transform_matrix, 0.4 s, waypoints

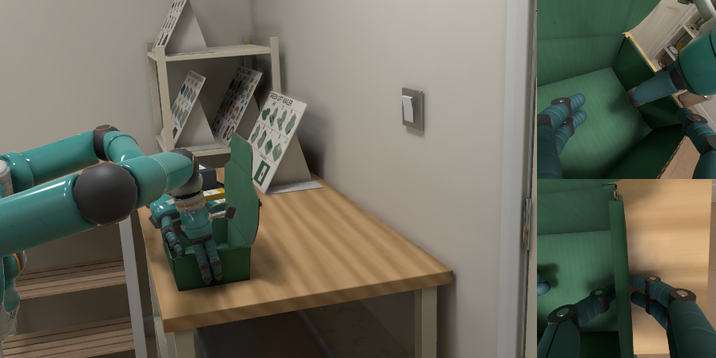R 545 -104 29, 18 2 -98, 1 -100 -1, 12, tips 0 -18 145, 12 11 146, -12 12 146. L 527 -41 57, 43 -64 -64, -55 -74 37, 110, tips 0 70 143, 12 -57 147, -12 -57 147. Base. Camera 390 -1341 539, 22 94 -25, 97 -24 -6
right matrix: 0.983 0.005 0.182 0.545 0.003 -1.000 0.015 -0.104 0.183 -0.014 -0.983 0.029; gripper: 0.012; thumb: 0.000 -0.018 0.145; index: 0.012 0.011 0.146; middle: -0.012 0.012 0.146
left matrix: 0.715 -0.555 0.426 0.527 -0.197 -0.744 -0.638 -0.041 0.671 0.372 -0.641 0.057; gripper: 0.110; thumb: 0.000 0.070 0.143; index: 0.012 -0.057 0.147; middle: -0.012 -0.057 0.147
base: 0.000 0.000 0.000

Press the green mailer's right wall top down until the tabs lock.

right matrix: 0.985 0.005 0.174 0.547 0.002 -1.000 0.015 -0.104 0.174 -0.014 -0.985 0.028; gripper: 0.009; thumb: 0.000 -0.015 0.144; index: 0.012 0.010 0.146; middle: -0.012 0.010 0.146
left matrix: 0.703 -0.553 0.448 0.532 -0.257 -0.784 -0.565 -0.032 0.664 0.282 -0.693 0.026; gripper: 0.096; thumb: 0.000 0.024 0.143; middle: -0.012 -0.058 0.146
